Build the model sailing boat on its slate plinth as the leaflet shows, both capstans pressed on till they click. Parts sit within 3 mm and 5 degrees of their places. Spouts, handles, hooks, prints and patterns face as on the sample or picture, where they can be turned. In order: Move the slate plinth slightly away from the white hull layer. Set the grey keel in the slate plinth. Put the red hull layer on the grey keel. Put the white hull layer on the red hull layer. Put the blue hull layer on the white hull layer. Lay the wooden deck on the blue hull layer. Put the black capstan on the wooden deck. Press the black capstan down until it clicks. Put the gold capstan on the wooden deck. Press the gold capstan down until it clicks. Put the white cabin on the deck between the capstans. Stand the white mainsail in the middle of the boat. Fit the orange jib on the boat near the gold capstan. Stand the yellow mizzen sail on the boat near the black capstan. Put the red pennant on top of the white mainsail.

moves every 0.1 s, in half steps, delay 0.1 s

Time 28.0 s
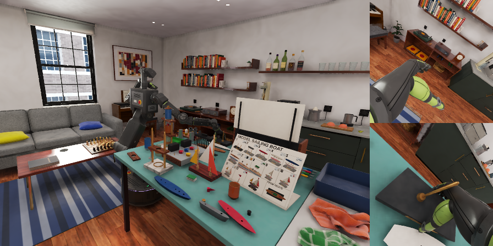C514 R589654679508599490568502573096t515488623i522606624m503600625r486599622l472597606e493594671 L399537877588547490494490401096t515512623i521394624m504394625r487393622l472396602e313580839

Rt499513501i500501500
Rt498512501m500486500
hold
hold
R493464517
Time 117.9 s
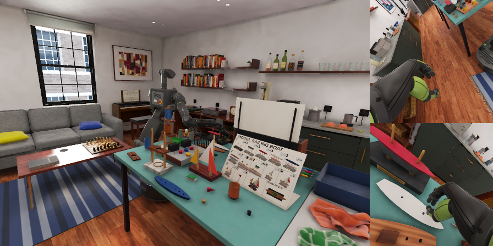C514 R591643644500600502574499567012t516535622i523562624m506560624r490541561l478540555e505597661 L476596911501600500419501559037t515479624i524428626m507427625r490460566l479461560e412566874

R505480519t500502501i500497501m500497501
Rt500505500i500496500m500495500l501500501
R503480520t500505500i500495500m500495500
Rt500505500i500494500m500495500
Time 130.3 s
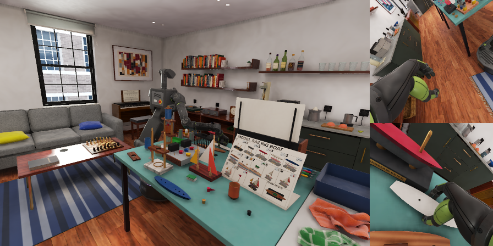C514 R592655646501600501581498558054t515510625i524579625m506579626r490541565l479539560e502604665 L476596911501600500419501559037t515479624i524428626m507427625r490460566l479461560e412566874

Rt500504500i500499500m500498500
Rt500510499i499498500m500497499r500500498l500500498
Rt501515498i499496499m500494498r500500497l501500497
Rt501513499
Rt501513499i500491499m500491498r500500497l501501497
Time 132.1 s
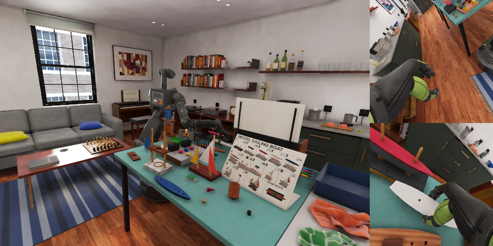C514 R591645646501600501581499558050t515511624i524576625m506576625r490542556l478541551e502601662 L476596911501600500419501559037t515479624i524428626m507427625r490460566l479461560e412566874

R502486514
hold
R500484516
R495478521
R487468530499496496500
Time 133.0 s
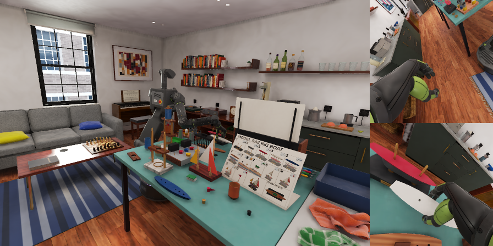C514 R586636655501600501580498560050t515512624i524576625m506576625r489543556l478541551e496603662 L476596911501600500419501559037t515479624i524428626m507427625r490460566l479461560e412566874

R464434568502494500500
R464438568500494502500
R468438570500494500500
R481442576502494500500
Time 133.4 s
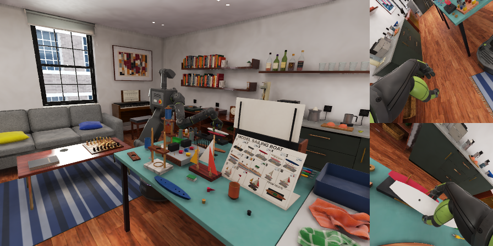C514 R579622670502600500577498563050t515512624i524576625m506576625r489543556l478541551e491604662 L476596911501600500419501559037t515479624i524428626m507427625r490460566l479461560e412566874

R498454581502494500500
R514476579500494500500
R520504564500494500500
R517520542
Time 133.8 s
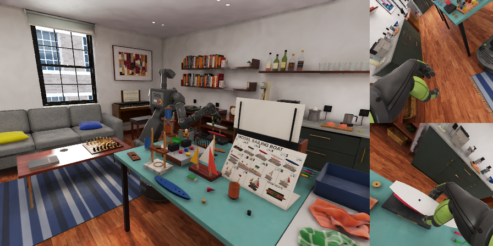C514 R580614686503600500575498567050t515512624i524576625m506576625r489543556l478541551e496603662 L476596911501600500419501559037t515479624i524428626m507427625r490460566l479461560e412566874

R505526519
R497520505
hold
hold
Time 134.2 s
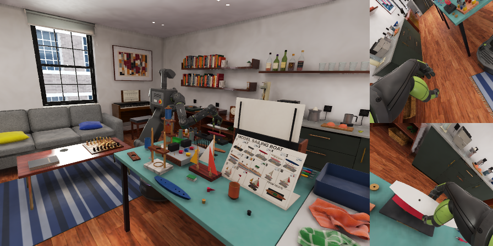C514 R582619690503600501574498567050t515512624i524576625m506576625r489543556l478541551e497604663 L476596911501600500419501559037t515479624i524428626m507427625r490460566l479461560e412566874

hold
hold
R498506500500500502500
R498514500
R498516500
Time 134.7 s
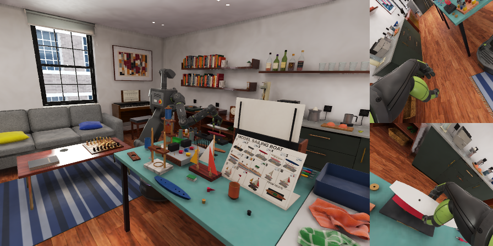C514 R582619690502600501574498567050t515512624i524576625m506576625r489543556l478541551e497604664 L476596911501600500419501559037t515479624i524428626m507427625r490460566l479461560e412566874

R496516503
R496524503
R496532501
R496542501
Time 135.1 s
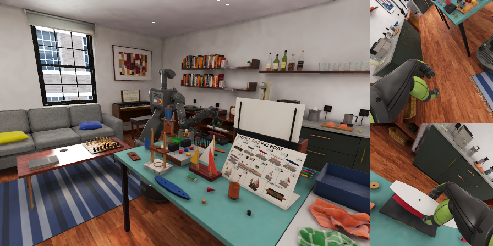C514 R583624690502600501574498567049t515512624i524576625m506576625r489543556l478541551e496606664 L476596911501600500419501559037t515479624i524428626m507427625r490460566l479461560e412566874

R496548501
R496538501
R496524501
R496510501
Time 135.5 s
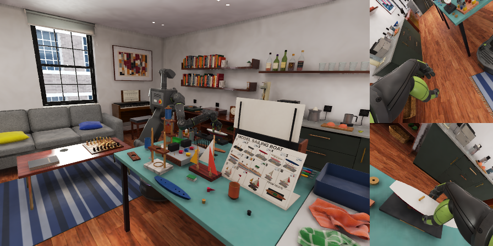C514 R583633690502600501574498567049t516512624i524576625m506576625r489543556l478541551e493608666 L476596911501600500419501559037t515479624i524428626m507427625r490460566l479461560e412566874

hold
hold
Li500498500m500501500
Lt500507502i499490502m499509496
Lt500519502i496481502m498521479
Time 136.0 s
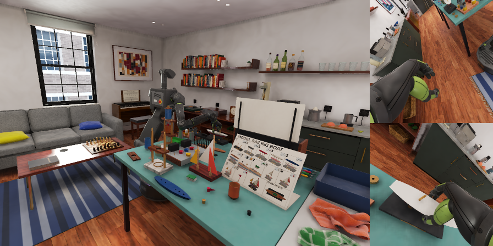C514 R583634690502600501574498567049t516512624i524576625m506576625r489543556l478541551e492609666 L476596911501600500419501559037t515479624i524427626m506428625r490460566l479461560e412566874

Lt500528500i494474499m499527460
Lt500525497i493477496m501519456
Lt500516497
Lm501502490
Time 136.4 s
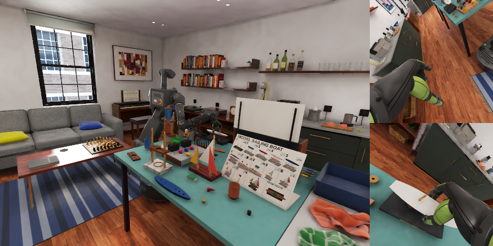C514 R583634690502600501574498567049t516512624i524576625m506576625r489543556l478541551e492609666 L476596911501600500419501559066t515508624i517398625m506456582r490460566l479461560e412566874

Lm500500496
hold
hold
hold
hold
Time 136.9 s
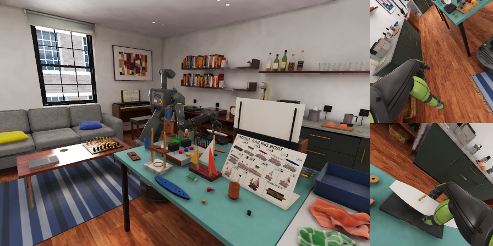C514 R583634690502600501574498567049t516512624i524576625m506576625r489543556l478541551e492609666 L476596911501600500419501559071t515512623i516395624m506456574r490460566l479461560e412566874

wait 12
Rt500513499m499493499
Rt500506500i500497500m500497500 L499498504498496498500
Rt500499500i500501500m501500500 L499494504494490499500
Rt500498500i500502500m500502500 L498488502490482498500
Rt500496500i500504500m500504500 L498484502485476496500
R496488503t500491500i500512500m499512500r500499502l500499501 L496480503483472495500
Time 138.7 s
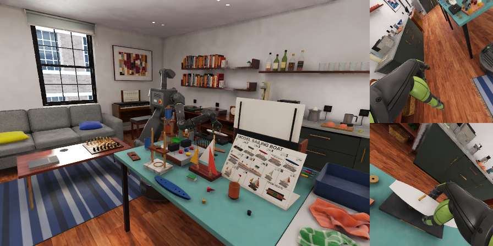C514 R583634690502600501574498567052t516510625i524578626m507578626r489543556l478541551e492609666 L477595910503600496415504553071t515512623i516395624m506456574r490460566l479461560e410566874

R496472503i500510500r500499504l500499503 L498478502483468495500
R498448502t499497500m500507500r501497505l501497504 L498478500481466495500
R497432507t499501500r500499506l501499506 L498478500481466495500
R490432528503494506500r500500504l501500504 L498478500481468495500
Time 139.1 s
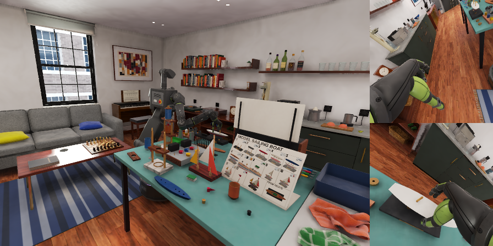C514 R583628689502600501574498567071t516503625i524588626m506589626r490541560l478540554e494607665 L477590909509598485406513530071t515512623i516395624m506456574r490460566l479461560e405569874

R482442553504488512500r500500504l501500503 L496478501481468495500
R474460577504484516500t500501500r500500502l500500502 L496480501479466495500
R466478594507482517500r500500502e549478501 L496480501479466495500
R465486601507480519500l500500501 L496478501481468493500
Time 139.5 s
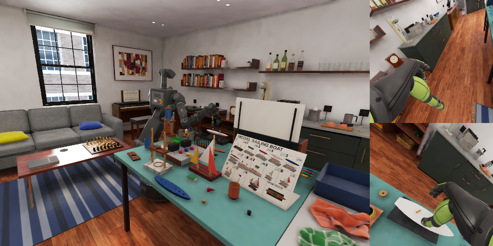C514 R579616700495600503569501573069t515505625i524588626m506588626r490540565l479539558e502602663 L477584908517595474402519503071t515512623i516395624m506456574r490460566l479461560e398572874

R465488599507480521500r500500501 L496478499481468493500
R465488601509480521500 L495478497481466495500e473504496
R465488599509480519500 L497480496481466495500e475500498
R465488601507480519500 L496480499481468495500
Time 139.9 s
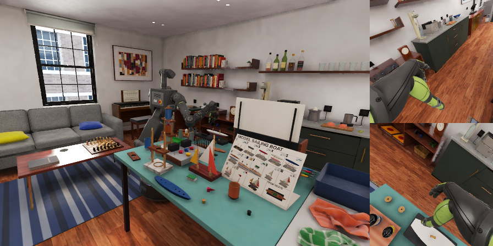C514 R572613721479598507556507582069t515505625i524588626m506588626r490540566l478539559e512598665 L477579907529590467405522476071t515512623i516395624m506456574r490460566l479461560e390574872

R465488601507480521500 L496480499479468495500
R467488600509480521500 L496480499479466495500
R467488600509480519500 L495480497481466495500
R467488600509480519500 L495480495481468495500
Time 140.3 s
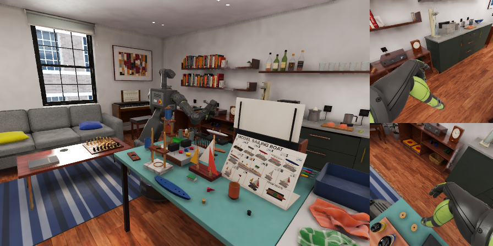C514 R564610743463593507541510591069t515505625i524588626m506588626r490540566l478539559e525592669 L477573906542583463416520450071t515512623i516395624m506456574r490460566l479461560e382575871

R468488604509480519500 L493480495481468495500
R468488604509482519500e550498559 L493480497481468495500
R468488606509482519500e543522580 L495480497479466495500
R466488607509480519500 L495482497479466495500
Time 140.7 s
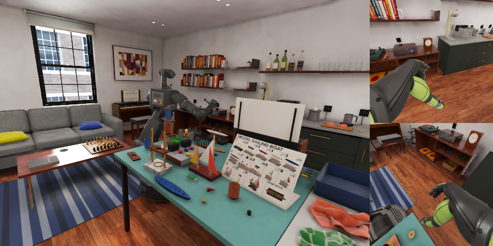C514 R557607764449586505525510596069t515505625i524588626m506588626r490540566l478539559e538586680 L477568905554576464432515428071t515512623i516395624m506456574r490460566l479461560e376574869

R464488607509480521500 L495482495481468495500
R463492603509480521500 L493484495481470495500
R463492603509480519500 L493484495483472495500
R463490603509480519500 L495488497487480496500
